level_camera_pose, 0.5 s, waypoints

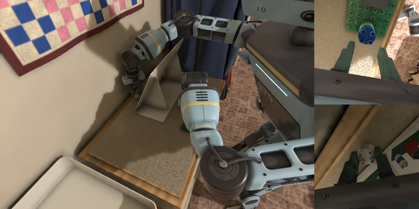R -155 607 734, 0 100 0, 90 0 43, 30. L 110 568 481, 0 100 0, 90 -1 -44, 42. Base. Camera 668, -5 69 72, 100 7 0
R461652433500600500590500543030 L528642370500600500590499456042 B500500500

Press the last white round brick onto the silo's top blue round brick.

R453630404500600500557500582000 L530643341500600500590500456046
